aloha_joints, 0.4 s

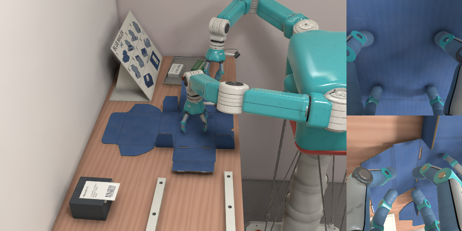R joints 84 74 -74 121 99 -71 18, 412 -223 1024, 11 22 -97, 69 69 23, 32, tips 0 -23 123, 23 0 123, 0 22 123, -22 0 123. L joints 96 10 -94 61 102 -72 22, 482 -44 905, 0 -1 -100, -71 70 -1, 100, tips 0 56 123, 57 0 123, 0 -57 123, -57 0 123. Torso joints 460. Base. Camera 411 1330 1928, 9 -81 -58, -100 -8 -4
[1.667, 0.169, -1.633, 1.060, 1.788, -1.261, 0.392, 0.79, 0.000, 0.056, 0.123, 0.057, 0.000, 0.123, 0.000, -0.057, 0.123, -0.057, 0.000, 0.123, 1.463, 1.295, -1.290, 2.106, 1.735, -1.239, 0.320, 0.25, 0.000, -0.023, 0.123, 0.023, 0.000, 0.123, 0.000, 0.022, 0.123, -0.022, 0.000, 0.123, 0.460, 0.000, 0.000, 0.000]

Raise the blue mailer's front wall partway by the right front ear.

[1.653, 0.154, -1.645, 1.043, 1.781, -1.252, 0.389, 0.79, 0.000, 0.056, 0.123, 0.057, 0.000, 0.124, 0.000, -0.057, 0.123, -0.055, 0.000, 0.125, 1.550, 1.036, -1.382, 2.236, 1.561, -1.388, 0.733, 0.25, 0.000, -0.023, 0.123, 0.023, 0.000, 0.123, 0.000, 0.023, 0.123, -0.023, 0.000, 0.123, 0.459, 0.000, 0.000, 0.000]
